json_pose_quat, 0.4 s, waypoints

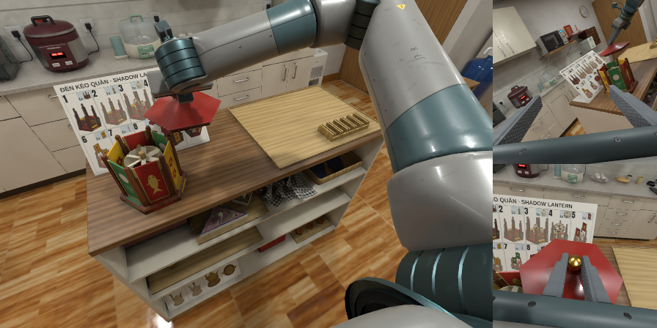R 728 -145 283, 81 -10 -57, -12 -99 0, 25. L 465 476 292, 75 -66 -7, -64 -70 -31, 128. Base. Head -28 45. Camera 127 -36 581, 63 -33 -70, -46 -89 0
{"right": {"position": [0.728, -0.145, 0.283], "rotation": [0.029, 0.885, -0.054, 0.461], "gripper": 0.025}, "left": {"position": [0.465, 0.476, 0.292], "rotation": [0.136, 0.634, -0.364, 0.669], "gripper": 0.128}, "base": [0.000, 0.000, 0.000], "head": [-0.480, 0.778]}

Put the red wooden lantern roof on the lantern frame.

{"right": {"position": [0.697, -0.028, 0.298], "rotation": [0.005, 0.887, -0.014, 0.462], "gripper": 0.019}, "left": {"position": [0.464, 0.475, 0.292]}}
